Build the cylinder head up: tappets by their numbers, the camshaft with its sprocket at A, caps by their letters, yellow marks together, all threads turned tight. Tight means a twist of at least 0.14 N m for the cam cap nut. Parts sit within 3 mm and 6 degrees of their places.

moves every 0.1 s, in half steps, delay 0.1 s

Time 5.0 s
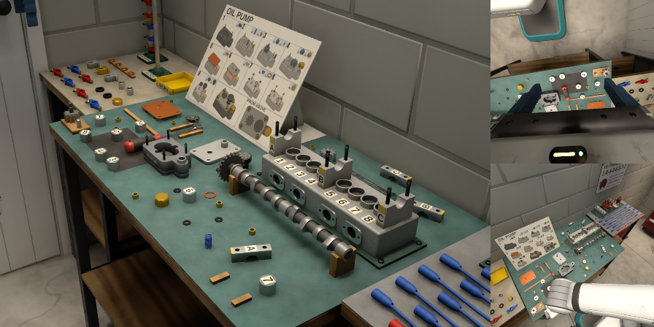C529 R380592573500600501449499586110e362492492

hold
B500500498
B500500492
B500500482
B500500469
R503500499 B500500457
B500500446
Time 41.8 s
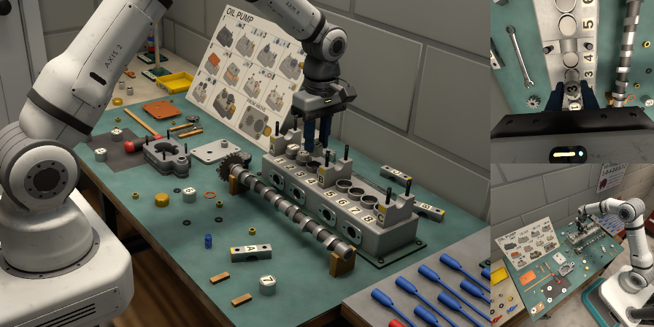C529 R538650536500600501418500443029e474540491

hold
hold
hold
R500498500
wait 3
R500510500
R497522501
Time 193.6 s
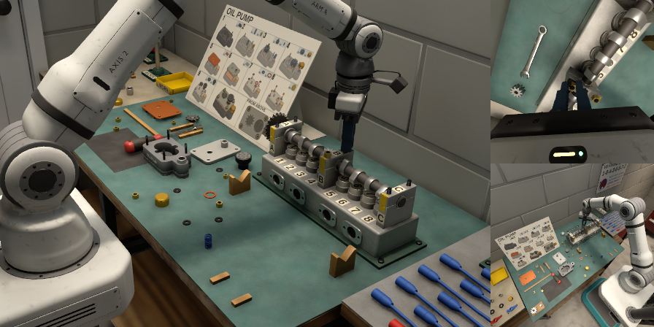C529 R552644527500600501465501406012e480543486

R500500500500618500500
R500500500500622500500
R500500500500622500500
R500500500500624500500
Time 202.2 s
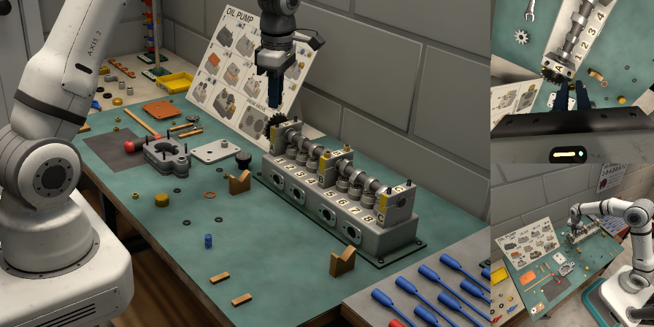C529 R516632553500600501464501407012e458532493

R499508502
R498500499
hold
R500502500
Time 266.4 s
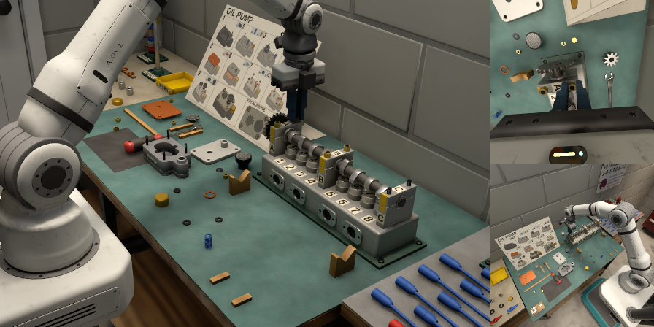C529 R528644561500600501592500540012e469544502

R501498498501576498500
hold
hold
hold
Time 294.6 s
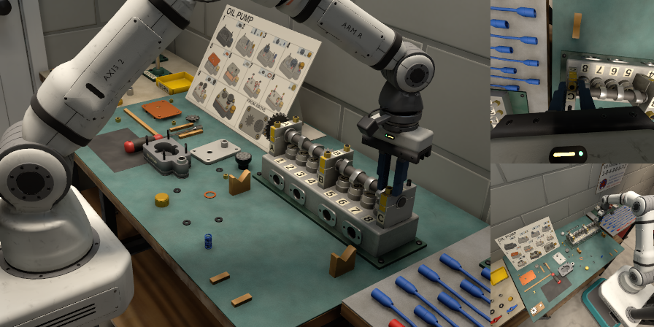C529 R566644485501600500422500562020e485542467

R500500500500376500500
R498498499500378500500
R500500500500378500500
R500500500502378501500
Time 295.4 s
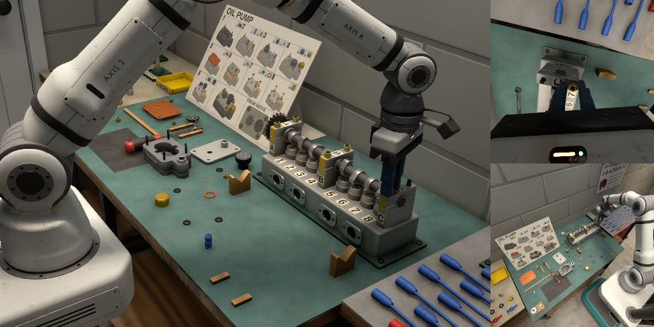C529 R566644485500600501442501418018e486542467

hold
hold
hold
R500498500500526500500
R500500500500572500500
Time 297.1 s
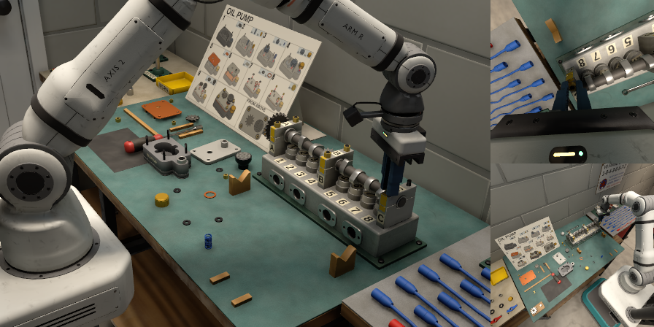C529 R566644485500600501485499599012e486542467

R500500500500622500500
R500500500500622500500
R500500500500622500500
R500500500500622500500
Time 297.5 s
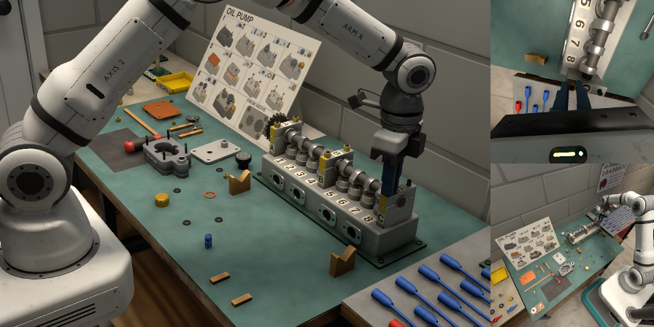C529 R566644485500600501558499582012e486542467

R500500500500622500500
R500500500500622500500
R500500500500622500500
R500500500499622502500
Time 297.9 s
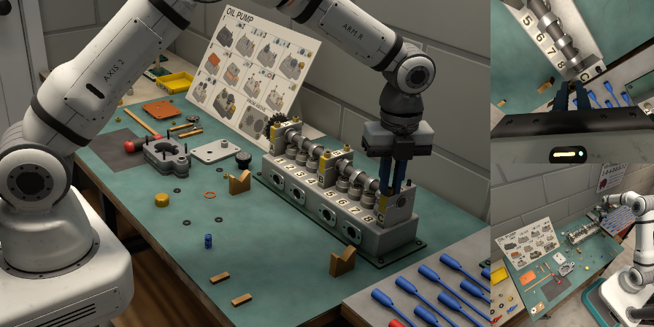C529 R566644485500600501600500497012e485542467

R500500500499622502500
R500500500500622500500
R500500500500598500500
R500498500500550500500
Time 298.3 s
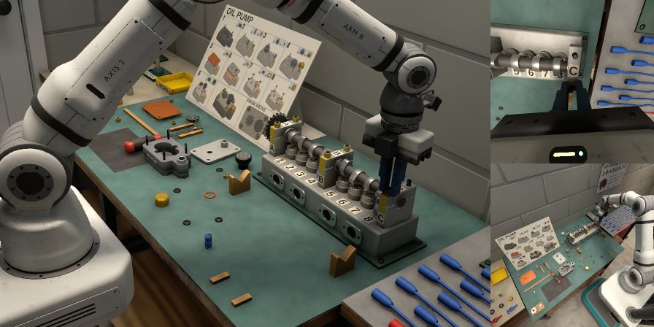C529 R566644485500600501562501422012e486542467

R500498500500514500500
hold
hold
R500498500500500500510
R500498500500500500508
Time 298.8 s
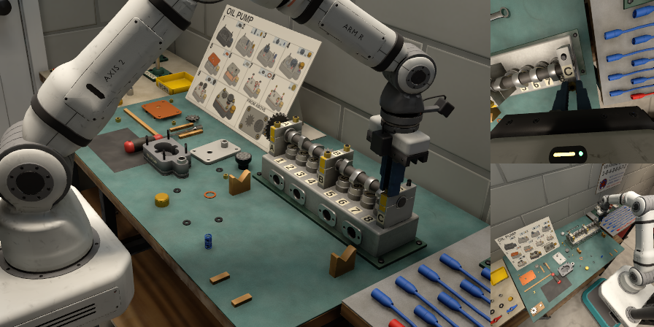C529 R566644485500600501543501410012e486542467

hold
R500500500
R500500500500474500500
R500500500500428500500
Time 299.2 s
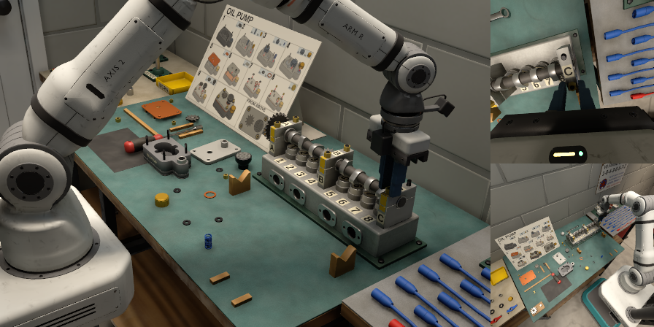C529 R566644485500600501543501410020e486542467

R500500500500392500500
R500500500500380500500
R498500499500378500500
R498500499502378501500
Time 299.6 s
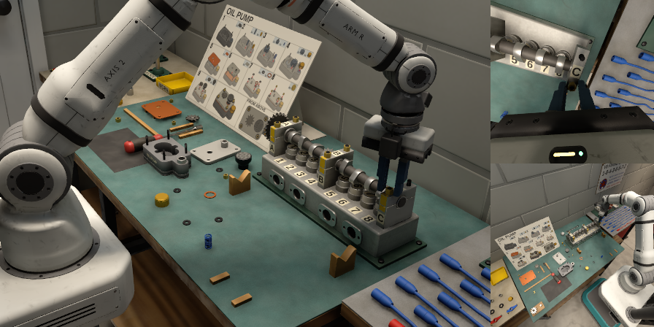C529 R566644485500600501589500455020e486542467

R500500500501378503500
R500500500499378502500
R500500500500378500500
R498498499500378500500
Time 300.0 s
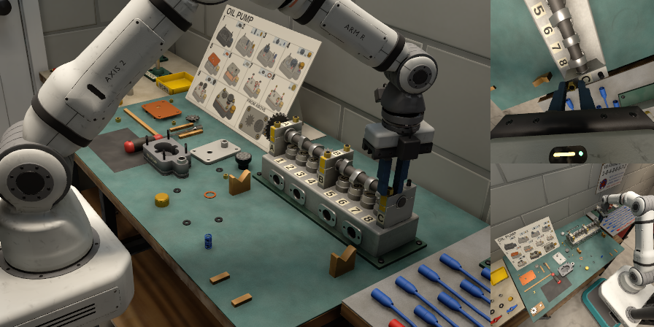C529 R566644485499600500592501539020e486543467

R501498498500378500500
R500500500500378500500
R500500500500378500500
R500498500500378500500
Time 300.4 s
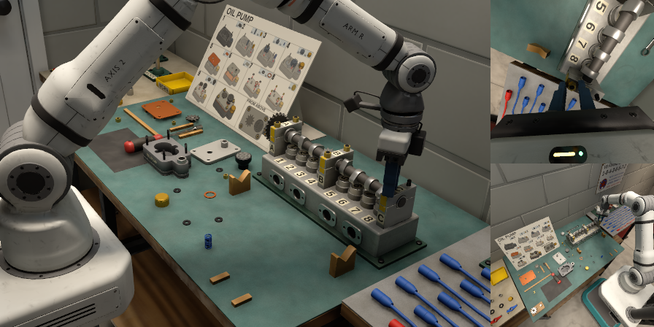C529 R566644485500600499529501596020e486542468

R500498500500378500500
R500500500499378502500
R500500500499378502500
R500500500502378501500
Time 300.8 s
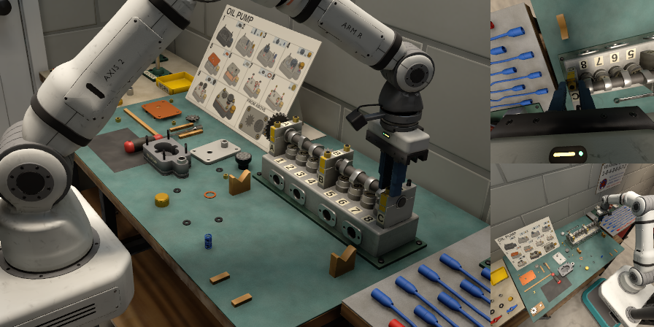C529 R566644485501600499446501584020e485542468

R500500500502378501500
R498500499500378500500
R500500500500378500500
R500500500500378500500
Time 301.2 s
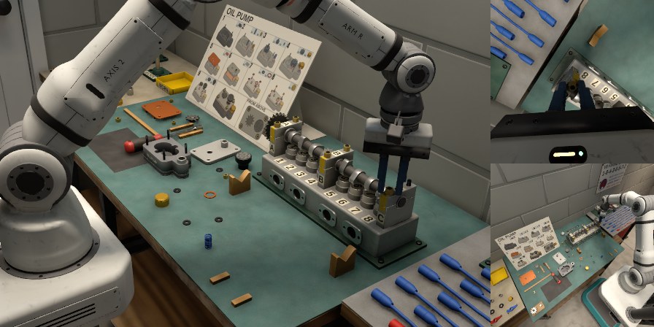C529 R566644485501600500403501523020e485542467

R500500500502378501500
R500500500502376501500
R500498500500404500486
R498498499500450500500
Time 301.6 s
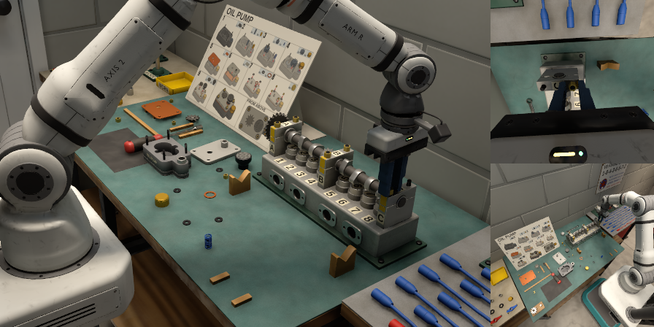C529 R566644485500600501427501432020e486542467

hold
hold
R499500502500526500500
R499500502500574500500
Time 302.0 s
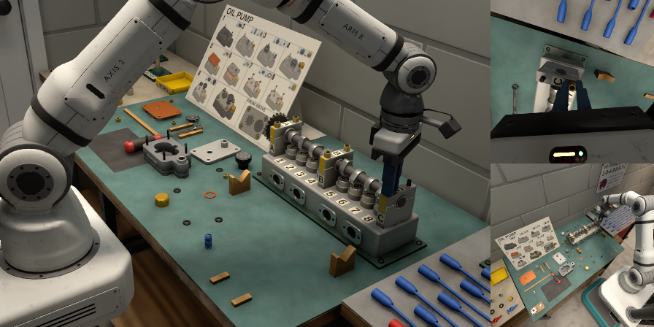C529 R566644485500600501444501417012e486542467

R499500502500610500500
R499500502500622500500
R499500502499624502500
R499500502499624502500
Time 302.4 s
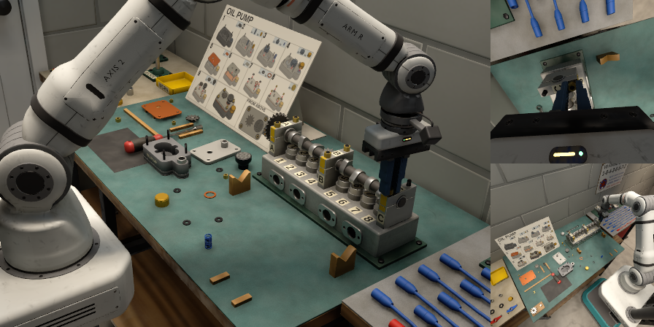C529 R566644485500600501405501469012e485542467

R499500502500624500500
R502500501500624500500
R502500501500624500500
R502500501500624500500
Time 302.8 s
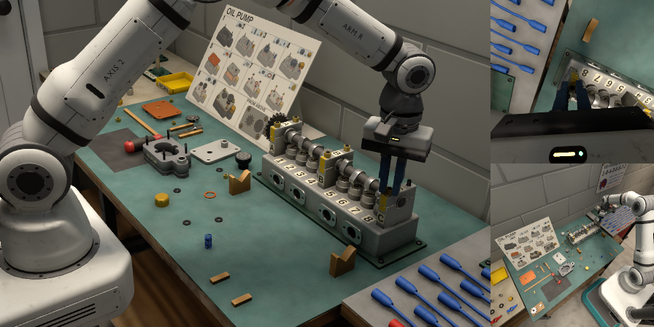C529 R566644485500600501415500553012e485542467

R502500501500624500500
R502500501500624500500
R502500501500622500500
R502500501500622500500
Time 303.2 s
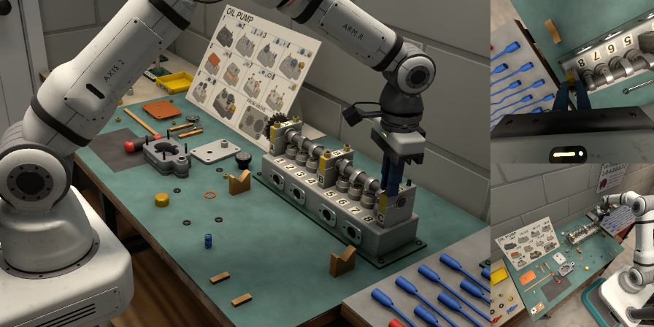C529 R566644485500600501487499599012e486542467

R502500501500624500500
R502500501500624500500
R502500501500624500500
R500500500500622500500
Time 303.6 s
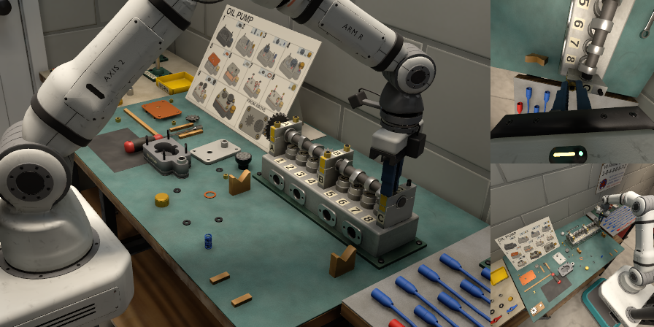C529 R566644485500600501568499573012e486542467

R500500500500622500500
R500500500500624500500
R500500500500624500500
R500500500500624500500
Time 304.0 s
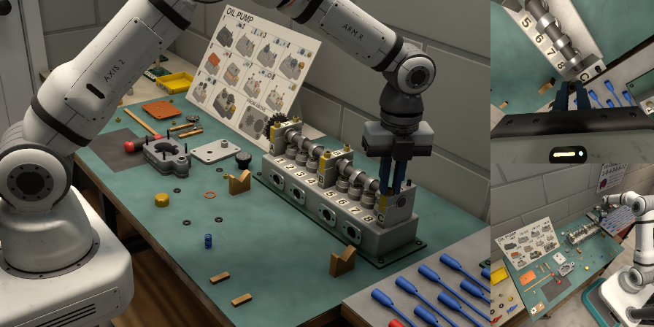C529 R566644485500600501600500494012e486542467

R500500500500598500500
R500500500500552500500
hold
hold
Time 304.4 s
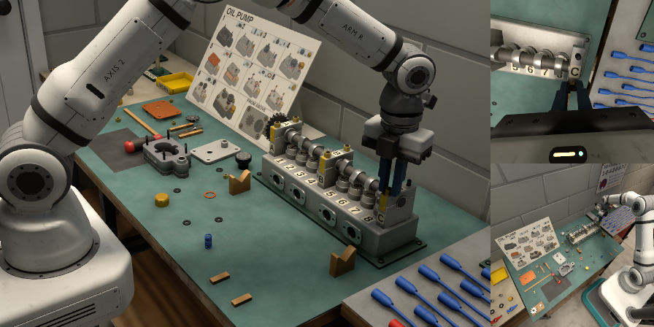C529 R566644485500600501576500435014e486542467

hold
R500500500500500500510
R500500500500500500507
hold
hold
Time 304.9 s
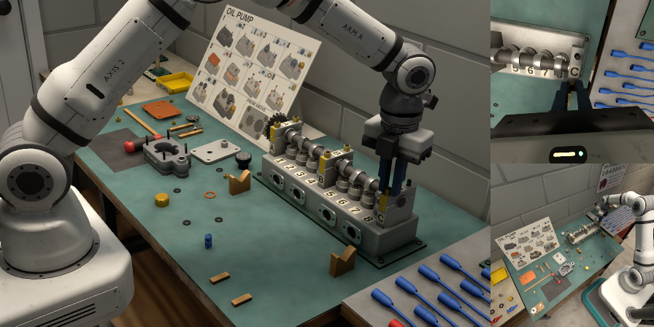C529 R566644485500600501575500434018e486542467

R498490499
R497476501
R484462514500496500503
R461454536500488500500
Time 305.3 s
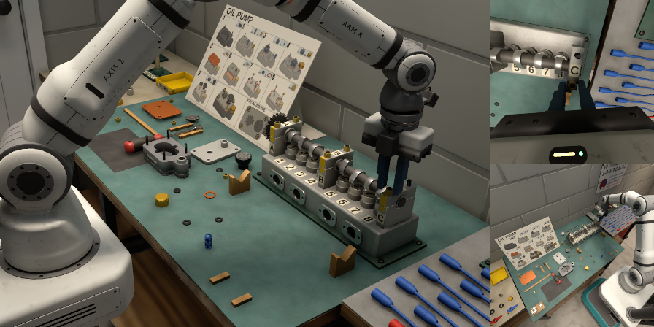C529 R566642485500600501575500434021e485541467

R436462559500480500500
R418486577500476500500
R411506585499472502500
R408512588499472502500
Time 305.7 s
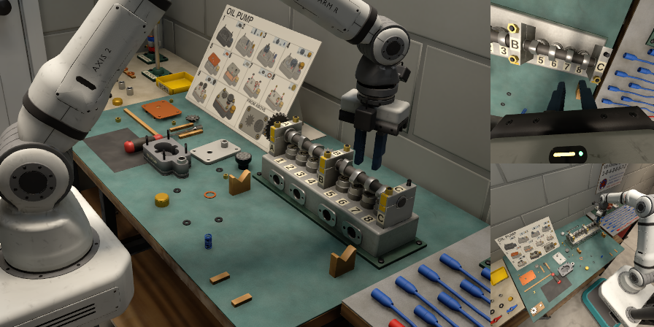C529 R554636496501600501583500444024e475534471

R407512589500472500500
R405510588502472501500
R408510588502472501500
R409512586502472501500
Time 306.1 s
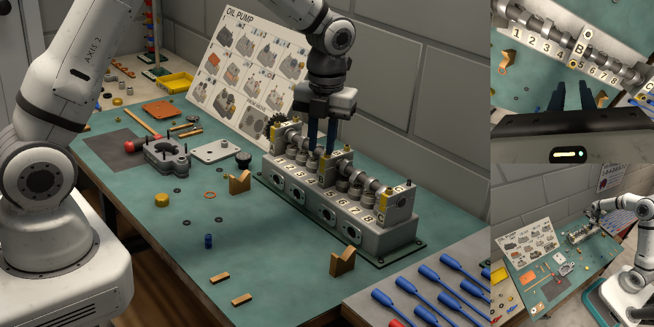C529 R535638514500600500592500462024e465530477

R408512588500472500500
R406512587499472502500
R408512588500472500500
R408510588502472501500
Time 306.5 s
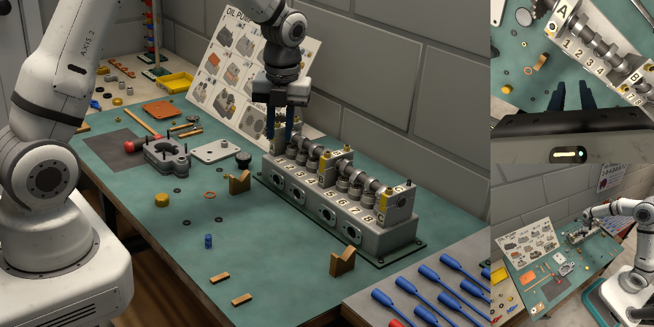C529 R515641532500600500598500481024e457528484

R408510588502472501500
R408512588502472501500
R407512589500472500500
R407510589499472502500
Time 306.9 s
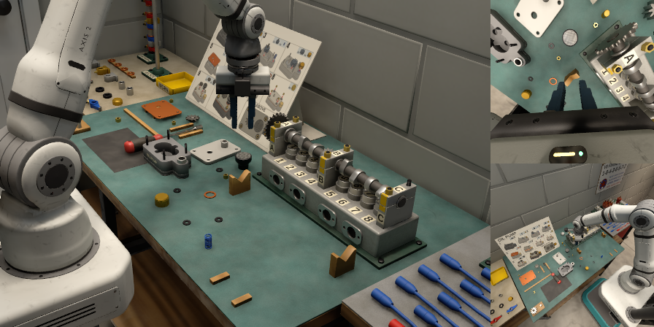C529 R496643550500600500600500502024e450528492

R410512588501470503500
R410512588502470501500
R408512588502472501500
R408512588500472500500
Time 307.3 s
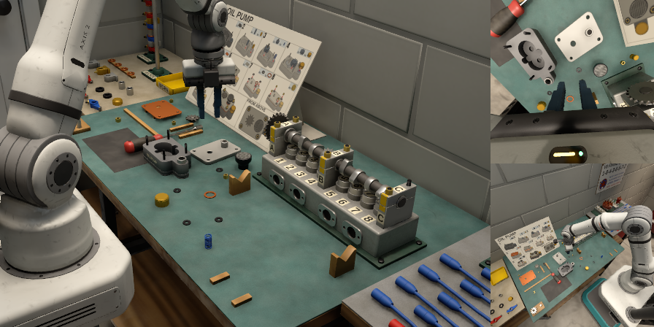C529 R477646568500600500597500523024e443531502

R410512588500472500500
R409510590502472501500
R407512589502472501500
R408512588502472501500
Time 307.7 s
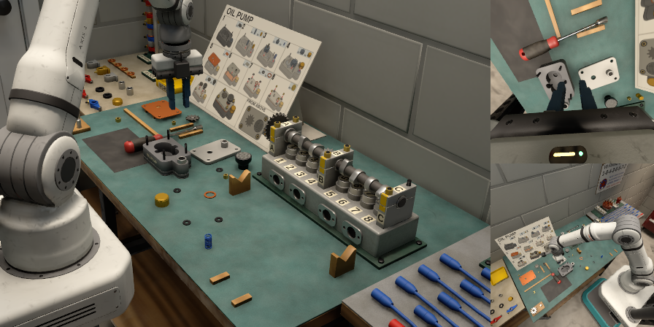C529 R457648587500600500591500542024e436537513

R408512588500472500500
R408512588500472500500
R408512588500472500500
R408512588502472501500
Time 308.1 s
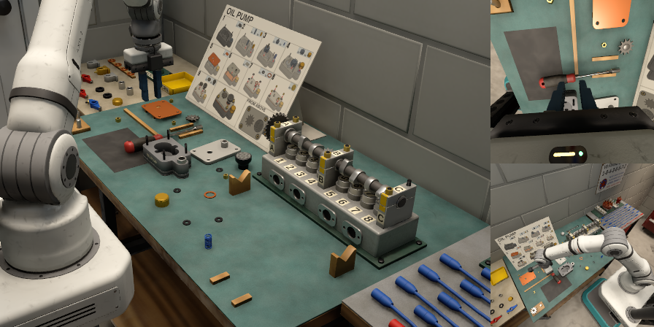C529 R437651605501600500581500559024e428545525

R411518585502474501500
R416528580502474501500
R432544566499478502500
R454564546500486500500
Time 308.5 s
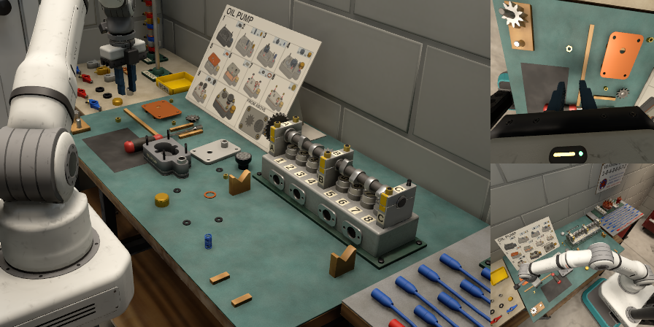C529 R419655622500600500567500574024e419559537

R476568524502492501500
R491556509
R497532501
R498514499
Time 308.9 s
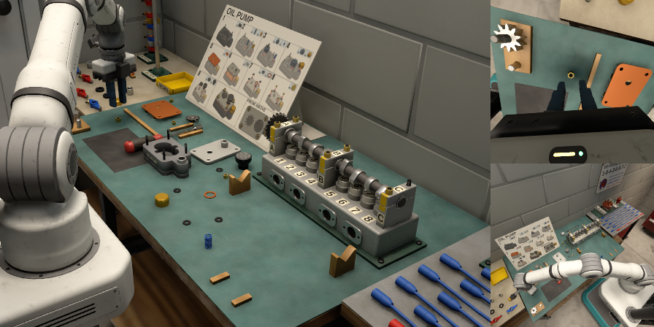C529 R412667629500600500562500579024e416571543

hold
hold
R500508500
R497520501500502500500
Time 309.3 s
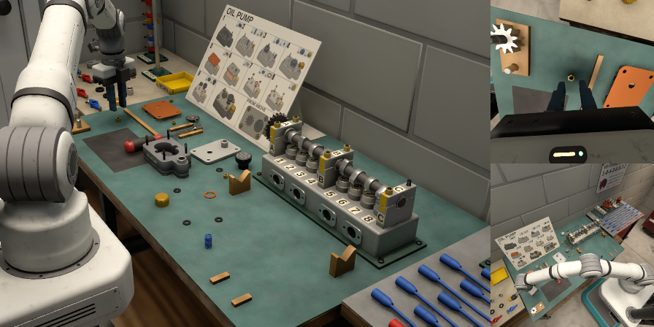C529 R412669629500600500562500579024e416572544

R495532502
R495536502500502500500
R497530501
R500522500500500500483
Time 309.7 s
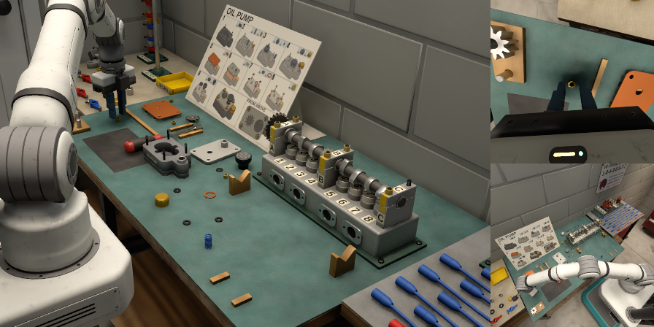C529 R411676629500600500563500578024e415575545

R500510500
hold
R501500498
hold
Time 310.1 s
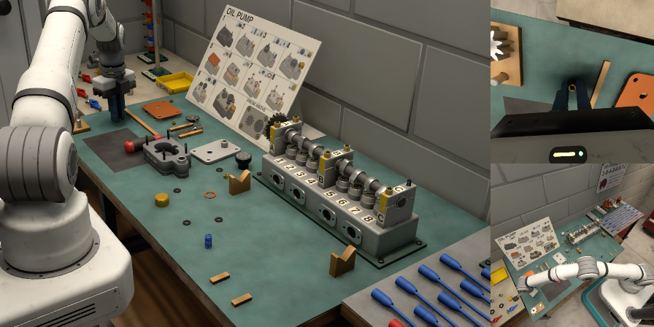C529 R411678629500600500563500578013e415577546

hold
R500498500
R500484500
R500466500
R504438497500498500500
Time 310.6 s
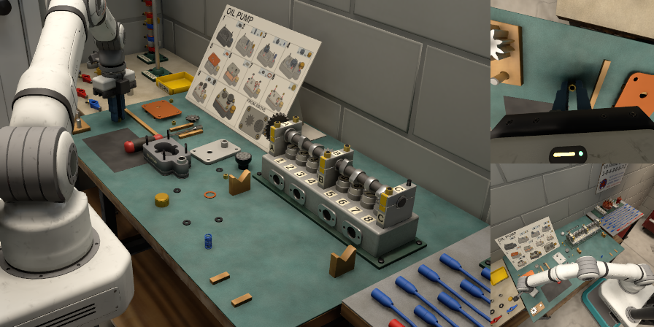C529 R411677629500600500563500578012e415576546

R509418491500496500500
R520406483500490500500
R533408472500484500500
R551418457498474499500
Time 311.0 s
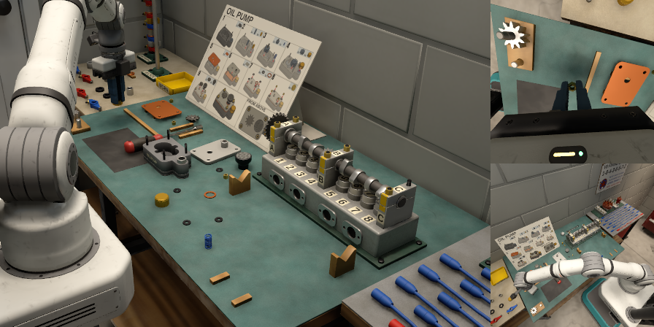C529 R413661627500600501560500580012e416566541

R567432444498466499500
R579452433497458501500
R588468424497454501500
R596482419498452499500
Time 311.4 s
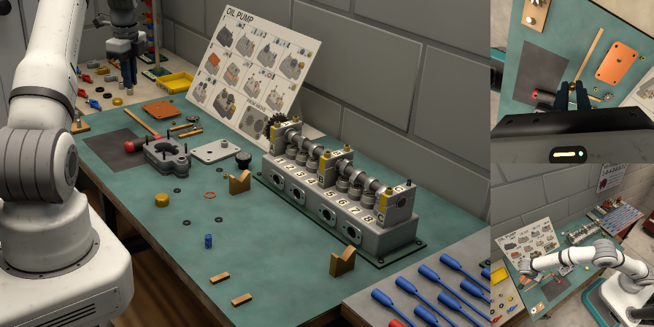C529 R426647617500600500540500592012e423552531

R597486417500450500500
R597490417500448500500
R598490418498448499500
R597490417498448499500
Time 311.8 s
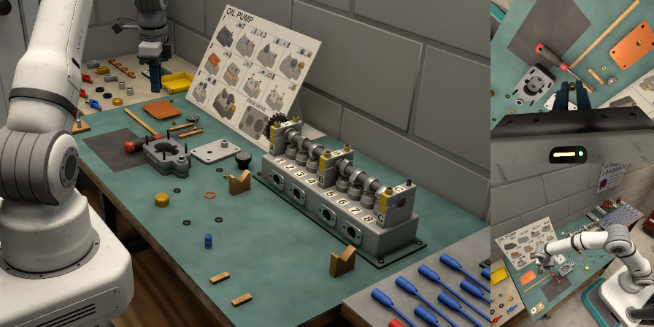C529 R446644600500600501505499600012e431541519

R597488417498450499500
R597488417498450499500
R598488418498448499500
R597490420500448500500
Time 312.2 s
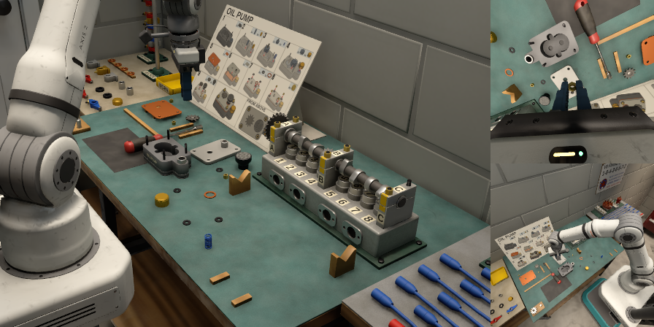C529 R464642585500600500474500597012e439534508

R597490417500448500500
R597488417498448499500
R597488420498448499500
R597490420498450499500
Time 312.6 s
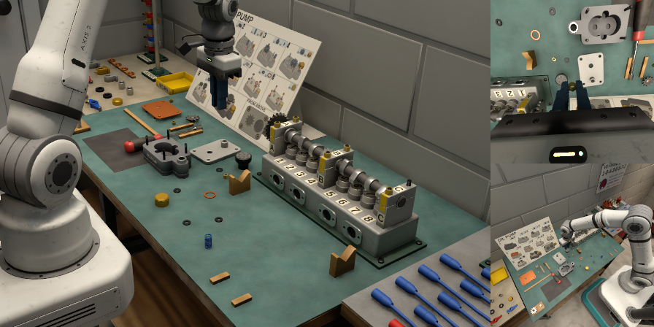C529 R484640568500600501440499580012e447530499

R598490418498450499500
R597488417500448500500
R596488419500448500500
R597490420498448499500
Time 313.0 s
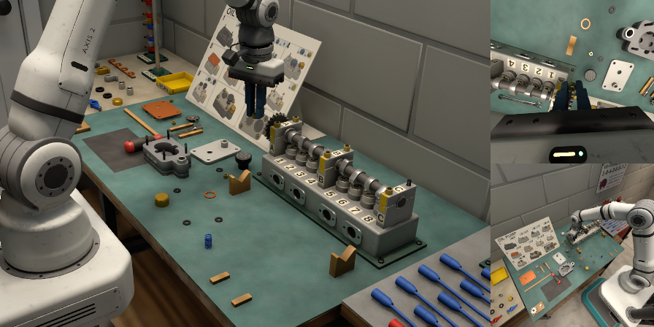C529 R508638549500600501413500550012e454529491

R598490418498448499500
R598490418500448500500
R597490417500450500500
R597490420501450498500
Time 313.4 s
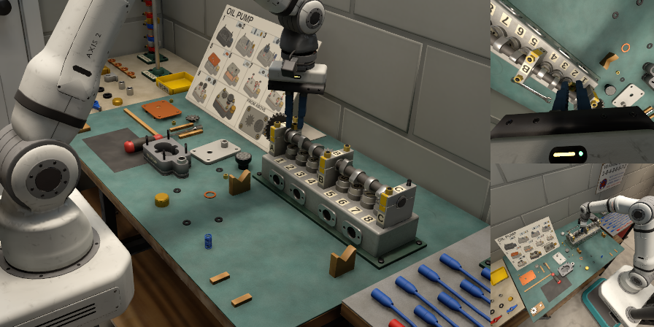C529 R528635532500600501401500515012e462531484

R597488420499448497500
R598490418498448499500
R598490418500448500500
R597490420500448500500
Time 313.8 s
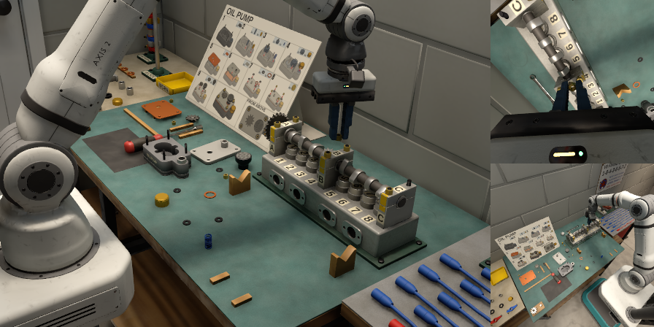C529 R549633515500600501402500479012e472535479

R596490419500450500500
R591494423498452499500
R582502432501458498500
R554516456501472498500
